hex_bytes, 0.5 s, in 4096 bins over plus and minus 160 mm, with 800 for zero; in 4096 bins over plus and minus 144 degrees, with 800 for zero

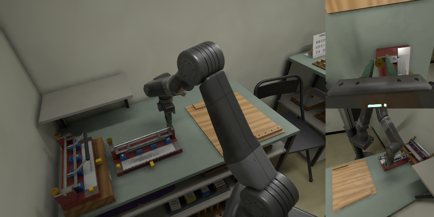R -44 723 795, 0 100 0, 32 0 -95, 34. Base. Camera 851, -6 63 77, 99 10 0

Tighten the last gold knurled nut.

8038037FD7FF8054A7B0D800800800
